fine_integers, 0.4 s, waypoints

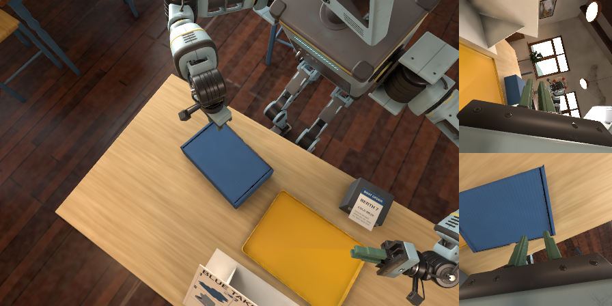R 520 -84 164, 0 0 -100, -4 -100 0, 32. L 519 456 199, 57 -82 7, -40 -20 89, 12. Base. Camera 734 229 946, -21 -25 -94, -72 69 -2
52005,-8400,16418,-31364,561,59,3163,51857,45554,19882,15564,1157,8596,1209,0,0,0

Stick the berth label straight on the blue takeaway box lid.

52019,-8398,16415,-31369,561,60,3163,42760,51957,14091,17886,1348,3677,1209,-5,-4,-1
